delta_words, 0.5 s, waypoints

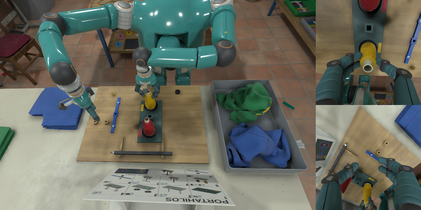R -306 594 373, 3 100 0, -60 2 80, 46, tips 0 -32 146, 12 30 147, -12 31 147. L -86 659 512, 0 100 0, -100 0 4, 30, tips 0 24 145, 12 -21 146, -12 -24 147. Base. Camera 1622, -5 83 56, 100 6 0

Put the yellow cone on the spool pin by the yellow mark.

R right 73 down 48 near 56 tipaway 3 cw 19 tipright 9 close 18t500508499i500493499m500493499 L right 3 up 34 near 1 ccw 1 open 20t500510500i500487500m500489500 B500500500
